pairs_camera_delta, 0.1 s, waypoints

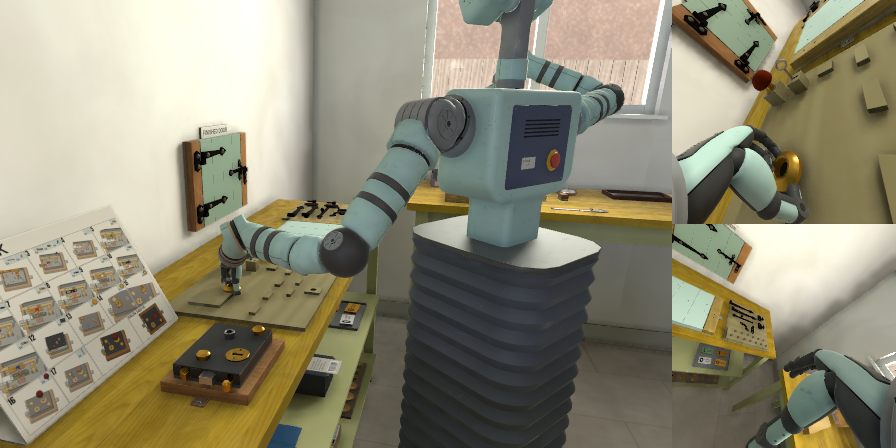R 495 -362 1587, -2 97 26, -60 -22 77, 81, tips 13 -10 103, 18 89 104, 3 90 105. L -258 167 1162, -3 96 28, 54 25 -80, 23, tips 13 -15 91, 13 -64 91, 5 -37 56. Base. Camera 478, 2 -96 -27

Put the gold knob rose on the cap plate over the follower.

R: position x=+0 y=+0 z=+0 rotation rx=+0.2 ry=+0.0 rz=+0.0 | L: position x=+0 y=-4 z=-1 rotation rx=-0.2 ry=-0.1 rz=+0.3 grip=-14 thumb thumb_x=+0 thumb_y=-7 thumb_z=-2 index index_x=+1 index_y=+7 index_z=-2 middle middle_x=+0 middle_y=+0 middle_z=-2 | base forward=+0 left=+0 turn_left=+0.0
